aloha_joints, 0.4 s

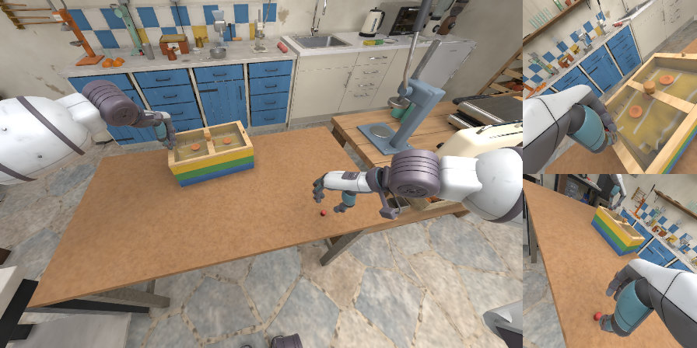R joints 94 93 -92 141 57 -39 22, 454 -298 92, 0 0 -100, 80 60 0, 42, tips 22 26 153, 30 89 154, 6 89 154. L joints 100 53 -77 104 56 -64 45, 795 221 158, 0 0 -100, -98 18 0, 2, tips 22 -45 153, 29 -62 153, 6 -73 155. Torso joints 449. Base. Head -12 50. Camera 206 -16 600, 63 -13 -77, -21 -98 0
[1.750, 0.932, -1.351, 1.817, 0.976, -1.119, 0.777, 0.02, 0.022, -0.045, 0.153, 0.029, -0.062, 0.153, 0.006, -0.073, 0.155, 1.636, 1.615, -1.598, 2.462, 1.003, -0.683, 0.388, 0.35, 0.022, 0.026, 0.153, 0.030, 0.089, 0.154, 0.006, 0.089, 0.154, 0.449, 0.000, 0.000, 0.000, -0.209, 0.873]

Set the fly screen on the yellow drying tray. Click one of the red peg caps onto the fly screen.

[1.750, 0.932, -1.351, 1.815, 0.977, -1.117, 0.775, 0.00, 0.019, -0.066, 0.145, 0.029, -0.060, 0.152, 0.007, -0.057, 0.147, 1.636, 1.614, -1.597, 2.462, 1.004, -0.683, 0.388, 0.35, 0.021, 0.026, 0.153, 0.030, 0.089, 0.154, 0.006, 0.090, 0.154, 0.449, 0.000, 0.000, 0.000, -0.208, 0.873]
